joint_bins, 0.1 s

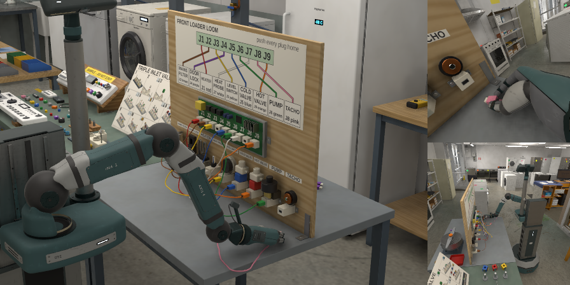R joints -73 66 91 -47 75, 236 695 13, -35 84 -42, 92 38 -2, 6, tips 15 30 124, 16 59 125, 6 43 72. Torso joints 668. Base. Camera 1576 -659 995, -73 60 -33, 63 77 -1

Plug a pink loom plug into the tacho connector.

128 128 128 128 128 0 128 129 128 128 128 128 128 128 127 128 128 128 128
